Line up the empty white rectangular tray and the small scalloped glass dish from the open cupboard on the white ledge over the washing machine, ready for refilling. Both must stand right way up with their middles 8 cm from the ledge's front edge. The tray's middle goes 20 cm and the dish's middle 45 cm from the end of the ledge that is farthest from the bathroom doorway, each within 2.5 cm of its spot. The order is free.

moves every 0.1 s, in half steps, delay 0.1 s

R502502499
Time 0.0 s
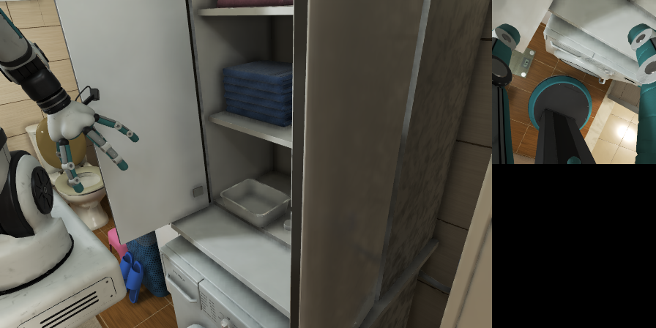C527 R411585428529593522531513406158t500410647i585472647m553573647r447573647l415472647e418474331

R505500502505510502500
R511498506511526504500
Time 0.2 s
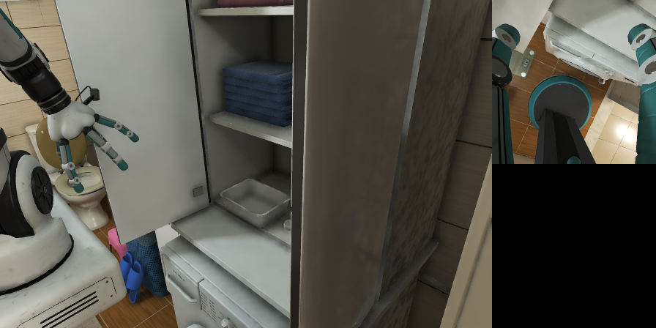C527 R412585429529593522531513406158t500410647i585472647m553573647r447573647l415472647e418474331

R517496510518540506500
R522494515523548508500
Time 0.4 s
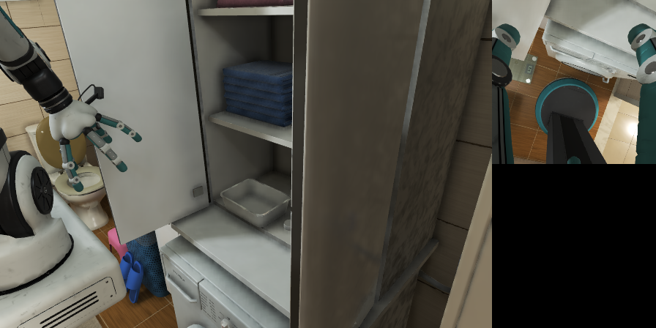C527 R413584429530593523518518403158t500410647i585472647m553573647r447573647l415472647e418474331

R526492515526558511500
R529490518532566513500
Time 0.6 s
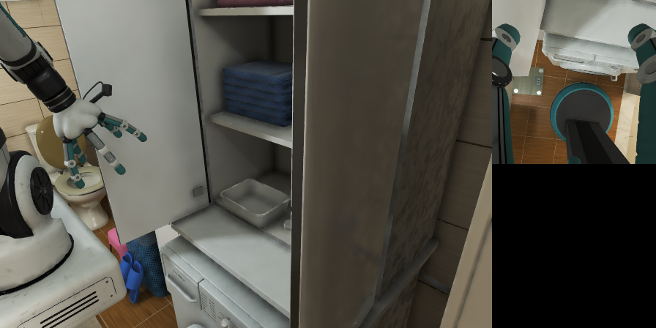C527 R416584431532591526498528404158t500410647i585472647m553573647r447573647l415472647e418474331

R532490519534572514500
R533490521538576517500
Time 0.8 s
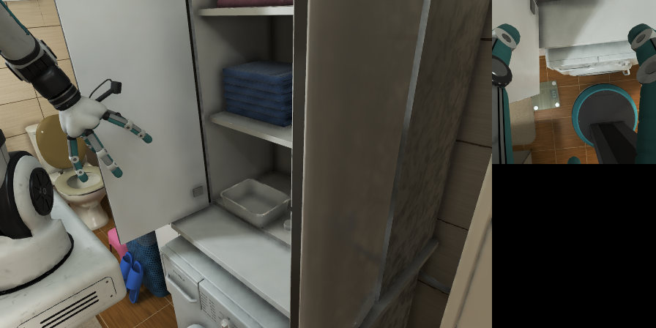C527 R419582434534590528472539412158t500410647i585472647m553573647r447573647l415472647e417474331

R535488520541576519500
R535488520544576521500
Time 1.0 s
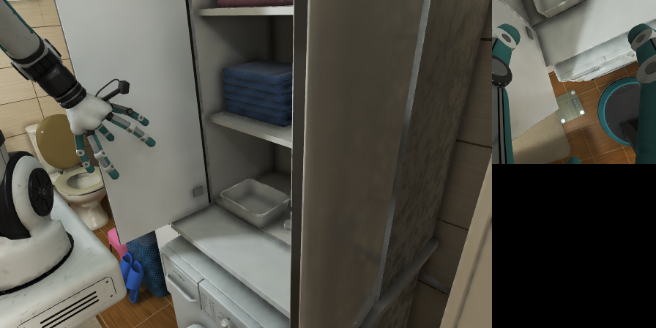C527 R423581436537588531445547431158t500410647i585472647m553573647r447573647l414472647e417474331

R536488519544576522500
R535488522543576525500
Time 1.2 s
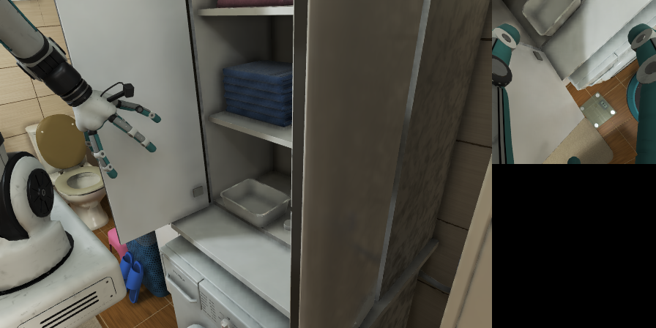C527 R427579439539585534425551458158t500410647i585472647m553573647r447573647l414472647e416474331

R536486519544574527500
R534486518547574528500
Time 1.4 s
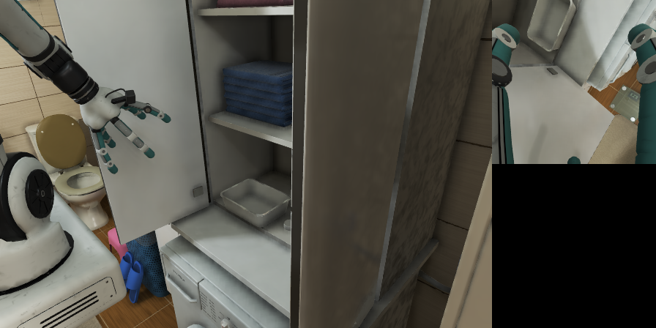C527 R430578441541584537412547490158t500410647i585472647m553573647r447573647l414472647e415474331

R536486517548572530500
R536486519546570532500
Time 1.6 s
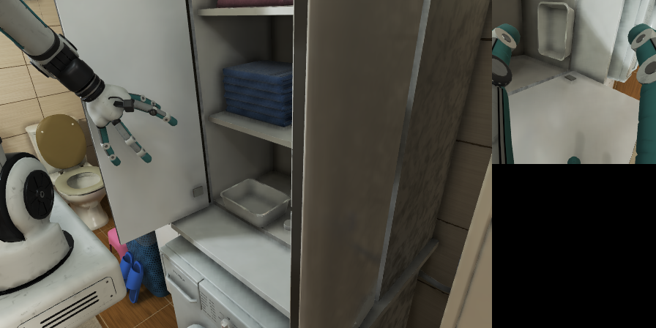C527 R434576443543581540410536523158t500410647i585472647m553573647r447573647l414472647e415474331

R536484517547570534500
R536484517548570536500
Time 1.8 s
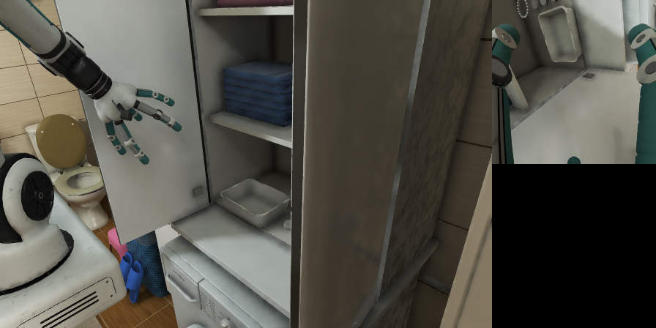C527 R438574446543580543416518552158t500410647i586472647m553573647r447573647l414472647e414474331

R536484517548570536500
R535484516547568539500
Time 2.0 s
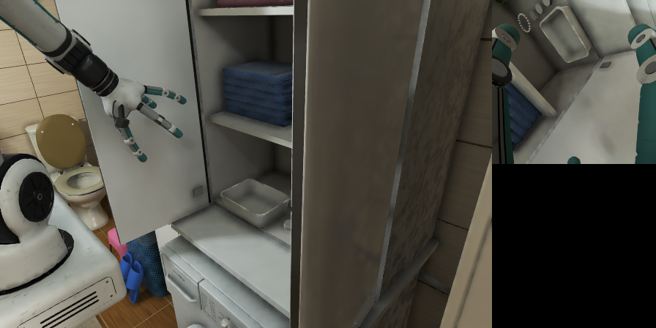C527 R442572448544577545432496574158t500410647i586472647m553573647r447573647l414472647e413474330

R535484516548566540500
R537484515548566540500
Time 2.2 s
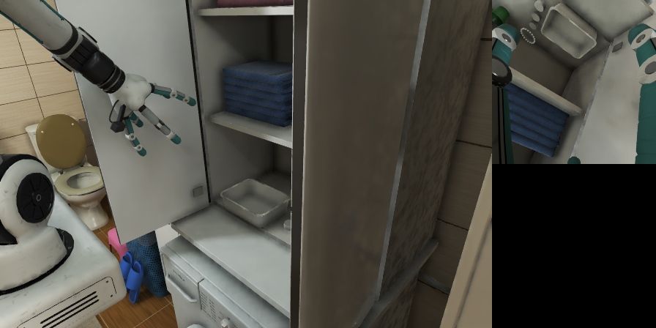C527 R446570450545576548456473585158t500410647i586472647m553573647r447573647l414472647e413474331

R537484515546566541500
R538484517547564543500
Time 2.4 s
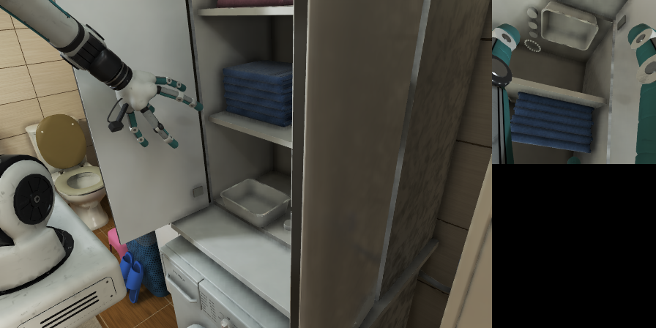C527 R450568452545574550484452586158t500410647i586472647m553573647r447573647l414472647e412474331

R538484517547564545500
R537484515548562547500
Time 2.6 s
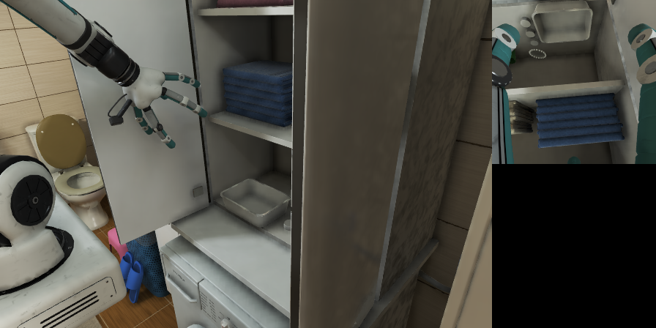C527 R454566454545573552514437577158t500410647i586472647m553573647r447573647l414472647e411474332

R535484516548562547500
R535482516546562548500
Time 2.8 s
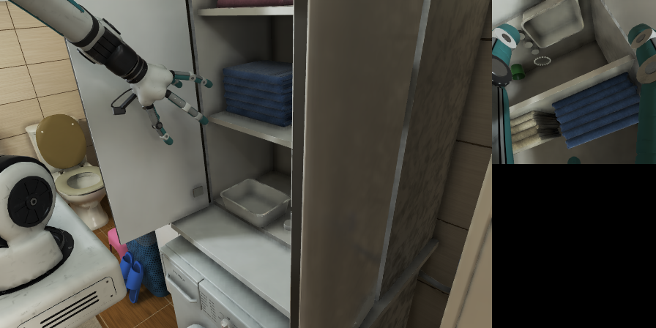C527 R458564456545571554542430557158t500410647i586472647m553573647r447573647l414472647e411474333

R535484516545558548500
R534484514544556547500
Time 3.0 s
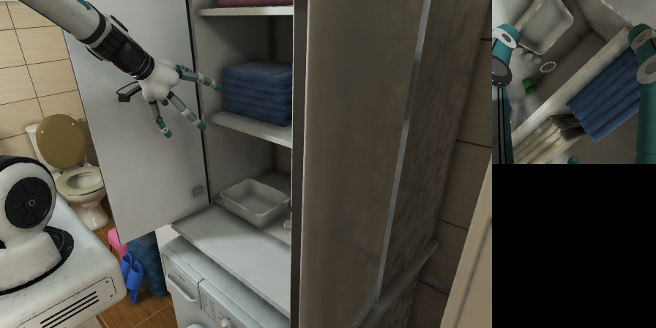C527 R462562458545570556566432532158t500410647i586472647m553573647r447573647l414472647e410473334

R532486513540550542500
R528488510534542538500
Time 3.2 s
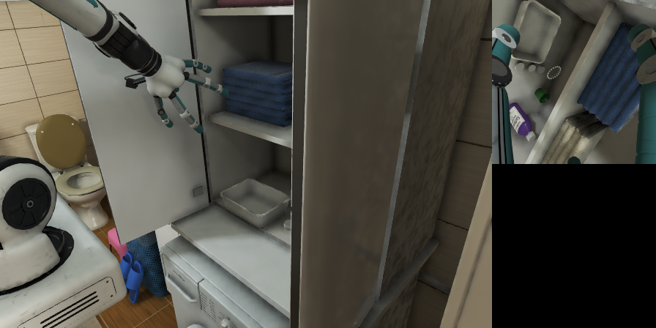C527 R466560459545568558581442506158t500410647i586472647m553573647r447573647l414472647e410473335

R523490508529536531500
R518492507524528527500
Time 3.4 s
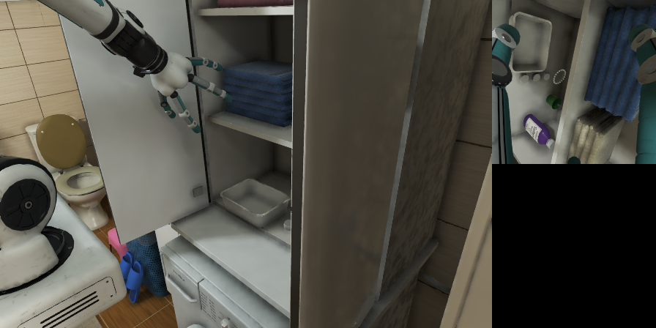C527 R468558461544567559588454487158t500410647i586472647m553573647r447573647l414472647e410473336

R512496503514518518500
R506500499505508507500
